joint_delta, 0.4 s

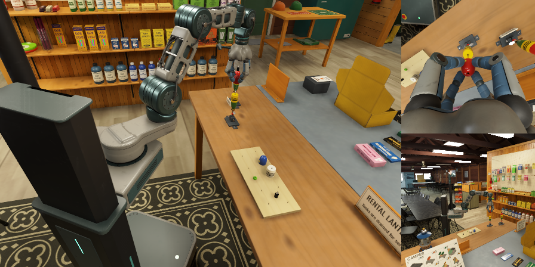R joints 29 -4 28 73 -1 78 16, 607 -270 1037, 0 0 -100, 75 -66 0, 27, tips 0 -24 157, 24 0 157, 0 22 157, -23 0 157. Torso joints 591. Base. Camera -453 -452 1505, 76 25 -60, 33 -94 2

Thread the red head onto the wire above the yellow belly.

R501500505515500479498485t500504499i494500497m500493497r507500497
